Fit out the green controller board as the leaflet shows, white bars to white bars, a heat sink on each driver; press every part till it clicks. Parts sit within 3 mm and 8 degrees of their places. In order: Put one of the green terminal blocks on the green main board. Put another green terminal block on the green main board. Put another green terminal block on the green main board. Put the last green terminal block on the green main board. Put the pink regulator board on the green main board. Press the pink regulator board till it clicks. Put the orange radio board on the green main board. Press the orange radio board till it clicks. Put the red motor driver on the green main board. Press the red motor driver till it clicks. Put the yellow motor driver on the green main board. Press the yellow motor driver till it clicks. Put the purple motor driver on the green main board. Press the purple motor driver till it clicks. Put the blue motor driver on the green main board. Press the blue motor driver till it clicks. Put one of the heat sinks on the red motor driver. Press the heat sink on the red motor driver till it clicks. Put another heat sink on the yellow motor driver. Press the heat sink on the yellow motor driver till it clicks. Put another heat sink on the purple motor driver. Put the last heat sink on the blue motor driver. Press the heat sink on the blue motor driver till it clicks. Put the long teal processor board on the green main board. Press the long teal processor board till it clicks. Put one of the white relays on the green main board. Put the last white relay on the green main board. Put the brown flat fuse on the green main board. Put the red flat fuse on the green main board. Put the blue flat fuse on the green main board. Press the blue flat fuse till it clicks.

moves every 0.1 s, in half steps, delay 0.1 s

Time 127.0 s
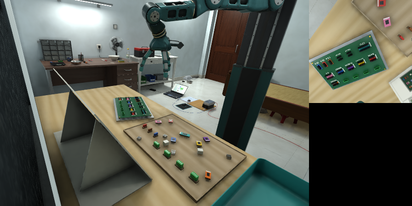C523 R504538441500600500436500423148t500416653i573542653m427542653e552461449

hold
R477498483494500513500t500506500i495497500m505497500
R443496460487500532500t500512500i490494500m510494500
R428494438484502542500t500511500i490494500m510494500
R432496427482504541500t500509500i491495500m509495500
R468496412485504528500t500506500i491495500m509495500
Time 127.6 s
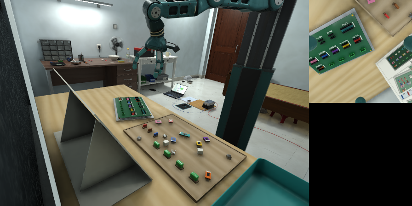C523 R493538432478597491438479424127t500428653i562536653m438536653e553459447

R516498392488506511500t500505500i491495500m509495500
R555498388493506496500t500505500i491495500m509495500
R581502400498506485500t500507500i491495500m509495500
R583502405499506483500t500508500i490494500m510494500
R553500434498506492500t500508500i490494500m510494500
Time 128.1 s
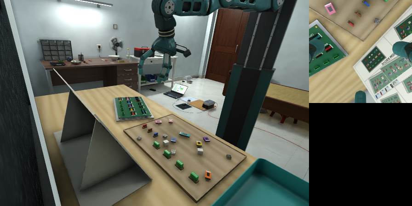C523 R502537405476596486434473429099t500438653i549528653m451528653e559460435

R521500473498502496500t500508500i490494500m510494500
Rt500508500i490494500m510494500
Rt500508500i489494500m511494500
Rt500510500i489494500m511494500
Rt500512500i489493500m511494500
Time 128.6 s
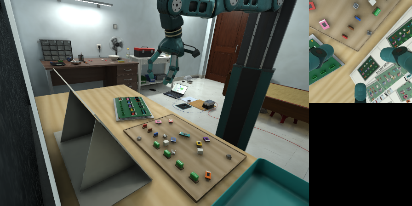C523 R507537399478596485432474431066t500451653i533519653m467519653e562464431

Rt500512500i490494500m510494500
Rt500513499i494497499m505497499
Rt500513499i496498499m504498499
Rt500504499i494497498m506497498
Rt500511496i482490492m518490492
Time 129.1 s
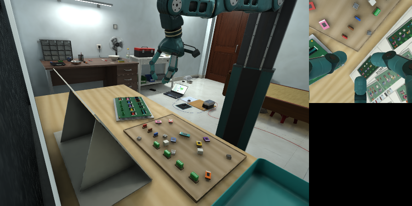C523 R507537399478596485433474431036t500471652i522513652m478513652e562464431

Rt500504500i500500501m500500501
Rt500502501
R505514484496514502500t500498501i505503502m495503502
R510538457490540508500t500500501i504502501m496502501e518540490
R520556437485558509500e526556485
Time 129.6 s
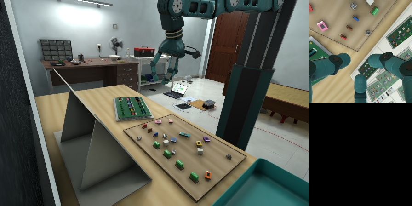C523 R508539397476596485428472437028t500475652i518511652m481511652e562465431

R530560434484564507500e532564487
R540558443483566501500e531570489
R552558450484568495500e536572494
R562556456486568489500
R574556461487566483500
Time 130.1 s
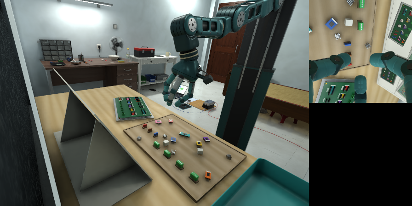C523 R518555382467594491406466493031t500476652i521512652m479512652e570481427

R584552463490566478500
R597550466492566471500
R609544469495564466500
R617538474497562460500
R594526481498548466500
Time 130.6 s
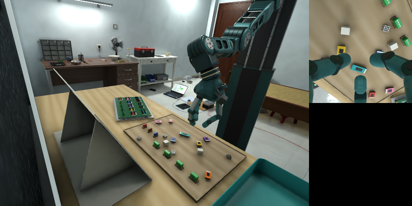C523 R544568373488599500414490550031t500476652i521512652m479512652e581498428

R547514492500524481500
R511504497
hold
hold
R499498502
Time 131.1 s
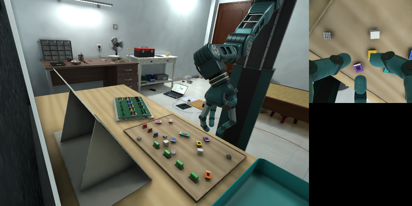C523 R554571371500600500423500563031t500476652i521512652m479512652e585504429

hold
R502500501
R503500502 B501500499
R505500503 B503500497
R505500503 B504500496
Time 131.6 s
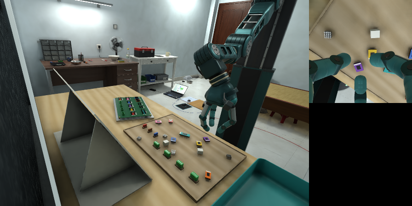C523 R554570371500600500423500563031t500476652i521512652m479512652e586504429

R508502503 B504500495
R512502503500498500500 B505500494
R516500505 B507500493
R518498504500498500500 B508500493
R521502504500498500500 B508500492
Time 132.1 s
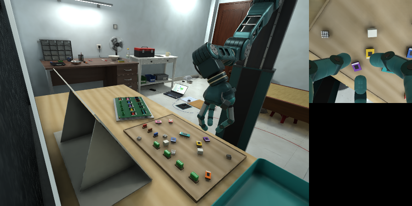C523 R552570372500600500423500564031t500476652i521512652m479512652e585508430

R524500503500496500500 B509500491
R527500505 B510500490
R529500506500496500500 B511500489
R531502507 B511500488
R532500506500496500500 B512500487
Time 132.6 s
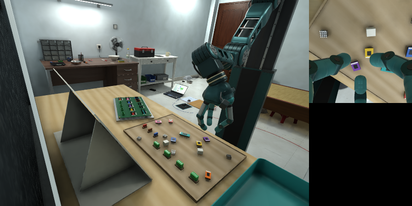C523 R552570373500600500424500565031t500476652i521512652m479512652e585514431

R536500503501494498500 B513500487
R538500503501494498500 B514500486
R540500504500496500500 B514500485
R542500505500496500500 B515500484
R543502506500494500500 B516500484
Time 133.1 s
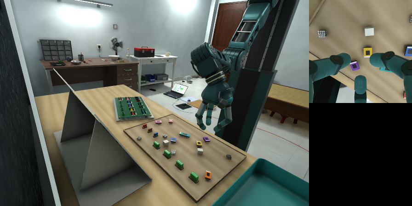C523 R551570373500600500424500565031t500476652i521512652m479512652e584519431

R546500505500494500500 B516500484
R547500504501494498500 B516500484
R547500504501494498500 B517500483
R549500505500494500500 B517500482
R551500506500492500500 B517500482
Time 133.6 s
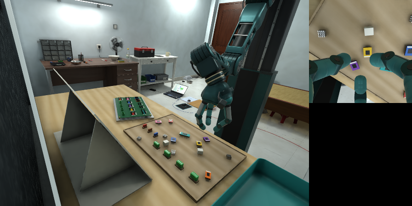C523 R551570373500600500425500566031t500476652i521512652m479512652e583524431

R551502506500492500500 B517500482
R551500506500494500500 B518500482
R552500504501494498500 B518500482
R552500504501494498500 B518500482
R552502504500492500500 B518500482
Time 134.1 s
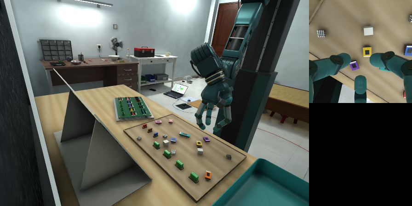C523 R551570373500600500425500566031t500476652i521512652m479512652e581529431

R552500504500492500500 B518500482
R552500504500494500500 B517500482
R550500503498494499500 B517500482
R550500503498492499500 B517500482
R550500503501492498500 B517500483
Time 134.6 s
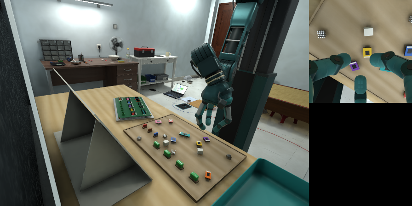C523 R551570373500600500425500566031t500476652i521512652m479512652e579532432

R550500503501494498500 B516500483
R547500504500494500500 B516500484
R546500502500494500500 B516500484
R546500502500494500500 B515500485
R543500503501494498500 B514500485
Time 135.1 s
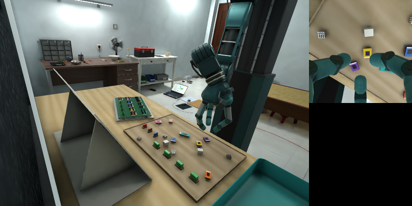C523 R551570372500600500425500566031t500476652i521512652m479512652e577534433

R541500502500494500500 B514500486
R541500502500494500500 B513500487
R539500501498494499500 B512500488
R537500502499494497500 B512500489
R534500502501494498500 B511500489
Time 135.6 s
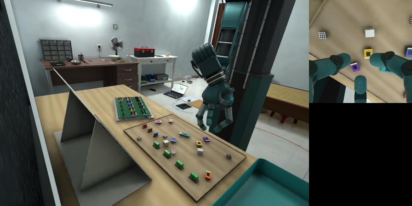C523 R552570372500600500424500565031t500476652i521512652m479512652e574536435

R531500500500496500500 B510500490
R528500501500496500500 B509500491
R527500503500496500500 B508500492
R523498500500496500500 B507500493
R522498499 B506500494
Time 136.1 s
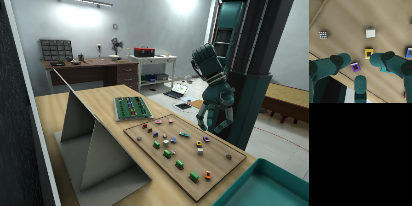C523 R552571372500600500424500565031t500476652i521512652m479512652e572536435

R519500500500498500500 B506500495
R514502500500496500500 B505500496
R513500498 B504500497
R510500499
R507500500 B501500499
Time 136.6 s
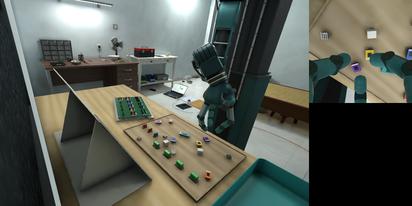C523 R552570371500600500423500564031t500476652i521512652m479512652e570536436

R504500500500498500500
R503498499
R501500498
R501500498
hold
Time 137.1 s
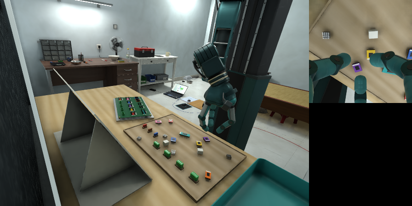C523 R553571371500600500423500564031t500476652i521512652m479512652e570536436

hold
R489500479500504500500t500502500i499499500m501499500
R474500455500508500500t500503499i497498499m503498499
R459500430500512500500t500509497i489494495m511494495
R447502411500516500500t500502499i498499499m502499499
R443510399498518499500t500506498i493496497m507496497
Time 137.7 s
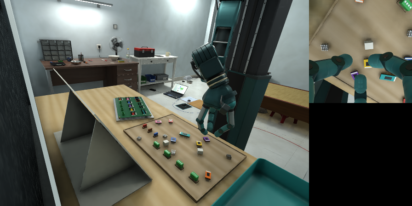C523 R548571363500600501426500568022t500480651i517510651m483510651e566535428

R441524397497518501500t500496502i504503503m496503503
R450548414499516502500t500501500i498499500m502499500
R464566437499512502500t500496502i505503503m495503503
R479568466
R491556488497502501500m497502501
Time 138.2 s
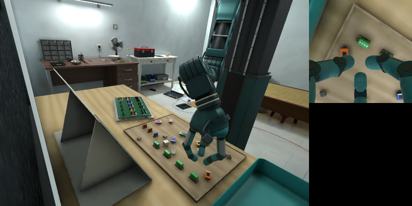C523 R535580339500600501437499578019t500481651i515509651m485509651e556527410

R498534499
hold
hold
R500500500
hold
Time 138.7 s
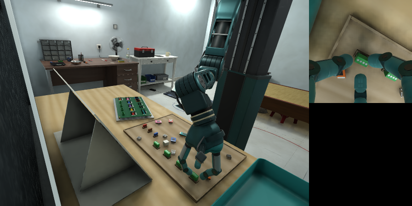C523 R534588337500600500438500578025t500479653i518511653m482510652e555526409

R498504499
R498508499
R498512499
R500516500
R502516501
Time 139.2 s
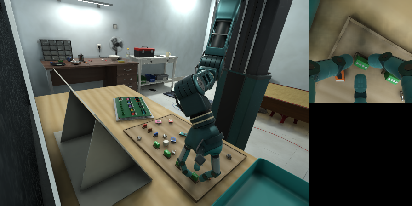C523 R534590337500600500438500578025t500479653i518511653m482510652e555526408

R501512498
hold
hold
hold
Rt500505500i495497500m504498500
hold
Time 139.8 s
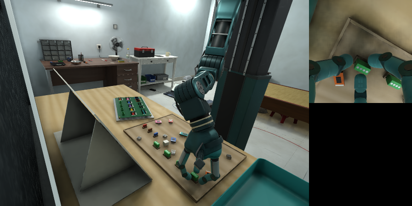C523 R534592337500600500438500578025t500479653i518511653m482510652e555526408

Rt500505500i495497499m504498500
Rt500505500i494497499m504498500
Rt500505500m504498500
Rt500501500i499499500m501499500
Rt500506496i492495495m508495495
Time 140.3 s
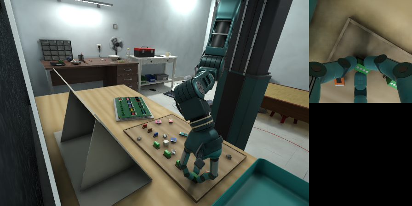C523 R534592337500600500438500578013t500486653i512507653m486508653e555526408

Rt500512493i484491490m516491490
Rt500516491i480489486m520489487
Rt500514492i481489487
hold
Rt500513493
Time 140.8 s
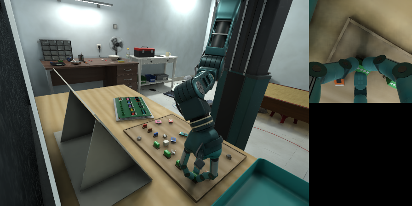C523 R534592337500600500438500578009t500488651i511506652m488507652e555526408

hold
hold
R500494500
R499484502
R499466502
R495452508500502500500
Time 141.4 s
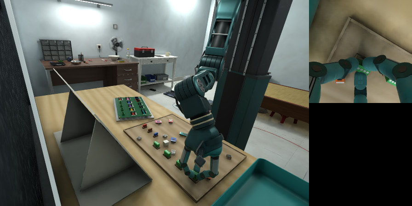C523 R534589337500600500438500578009t500488651i511506652m488507652e555526408

R475446532500504500500
R455452561500508500500
R437468583500510500500
R427486598500512500500
R423498601503512499500
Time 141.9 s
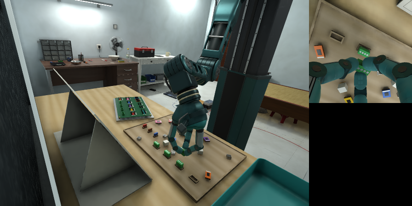C523 R523578351500600499442501582009t500488651i511506651m488507652e554529416

R423502601503512499500
R423500601502512501500
R423500601502510501500
R423500601502510501500
R423500601500512500500
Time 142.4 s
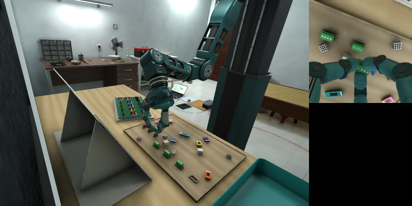C523 R503578378500600499451501587009t500488651i511506651m488507652e550531428

R421500600500512500500
R423500598502512501500
R424502599503512499500
R423500601503512499500
R423500601502512501500
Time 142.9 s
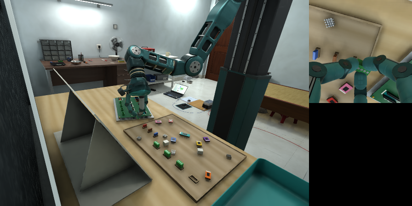C523 R482578404501600499461501592009t500488651i511506651m488507652e540529436

R424500599502512501500t500512494i481490488m520490488
R431508591502510501500i481490488m520490488
R440516578502508501500i481490488m519490488
R462532549502506501500i481490488m519490488
R483538523i481490488m519490488
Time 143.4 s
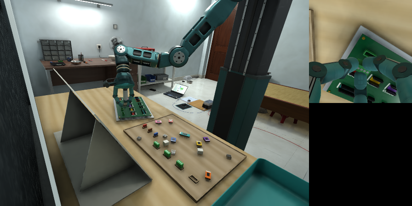C523 R464581428500600499470501595009t500488651i511506652m488507651e526521444

R498528503i481491488m519490488
Ri481491488m520490488
Ri480491488m520490488
R500500500i480491488m520490488
Ri480491488m520490488
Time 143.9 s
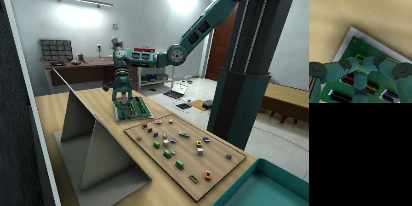C523 R463585429500600500471500596009t500488651i511506652m488507651e524520446

Ri480491488m520490488
R500504500504500498500i480491488m520491488
R501508498508502495500i480491488m520491488
R501508498507502497500i480491488m520491488
R500508500503500499500i480491488m520491488
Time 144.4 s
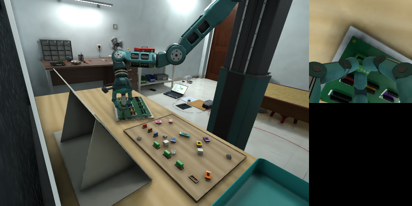C523 R463587429502600503472497596009t500488651i511506652m488507651e523519445

R500508500i480491488m520491488
R500506500i480491488m520491488
Ri480491488m520491488
Ri480491488m520491488
Ri480491488m520491488
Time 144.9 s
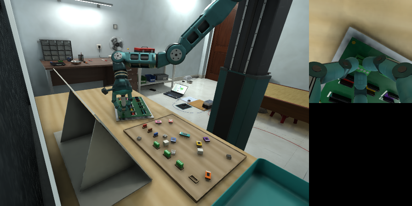C523 R463588429502600504471497596009t500488651i511506652m488507651e522519445

Ri480491488m520491488
Rt500515492i477489485m523489485
Rt500518489i473487480m527487480
R503500499t500519489i473486480m528486480
R503504499i472486479m527486480
